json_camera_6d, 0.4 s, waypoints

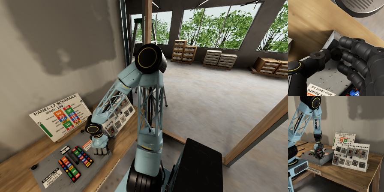R -286 388 707, 1 83 56, -2 56 -83, 19, tips 0 -21 176, 30 14 177, 0 21 178, -30 14 177. Base. Camera 836, 0 -83 -56
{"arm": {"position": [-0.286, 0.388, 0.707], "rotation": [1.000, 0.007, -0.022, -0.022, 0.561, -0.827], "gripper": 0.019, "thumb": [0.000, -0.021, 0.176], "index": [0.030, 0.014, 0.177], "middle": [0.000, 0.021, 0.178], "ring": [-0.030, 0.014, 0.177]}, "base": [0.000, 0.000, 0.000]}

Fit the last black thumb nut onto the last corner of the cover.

{"arm": {"position": [-0.286, 0.389, 0.708], "rotation": [0.603, 0.444, -0.662, -0.797, 0.344, -0.496], "gripper": 0.004, "thumb": [0.000, -0.013, 0.173], "index": [0.030, 0.013, 0.177], "middle": [0.000, 0.011, 0.175], "ring": [-0.030, 0.014, 0.177]}, "base": [0.000, 0.000, 0.000]}
